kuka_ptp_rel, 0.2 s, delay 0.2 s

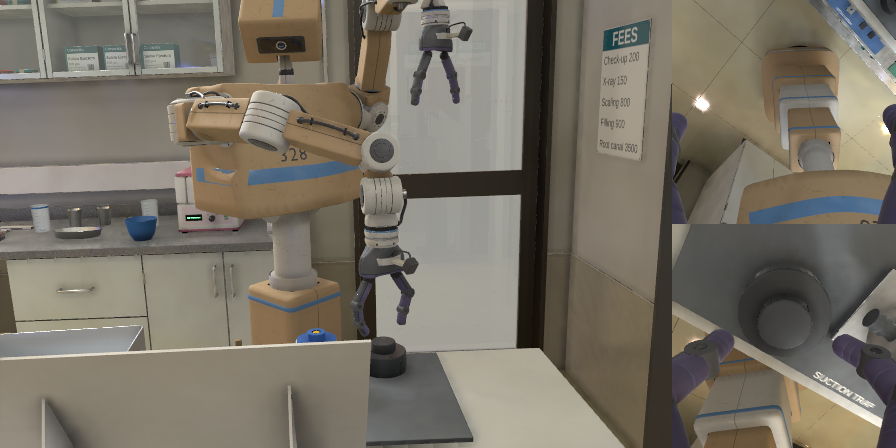R joints 93 9 -117 58 -69 16 -117, 486 -201 97, 0 0 -100, -21 -98 0, 66, tips 0 -42 146, 0 41 146. L joints 157 -15 -146 63 -56 87 -109, 392 96 494, 2 0 -100, 0 -100 0, 126, tips 0 75 146, 0 -74 147. Torso joints 608. Base. Camera 1151 -974 496, -70 69 -20, 71 70 -3

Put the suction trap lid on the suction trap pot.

R: PTP_REL {A1 -0.71, A2 -0.28, A3 -0.29, A4 -0.65, A5 0.56, A6 -0.16, A7 -0.16}
R: GRIP(59.1)
R: SET_thumb({thumb_x 0.0, thumb_y 5.5, thumb_z 0.0})
R: SET_index({index_x 0.0, index_y -5.3, index_z 0.0})
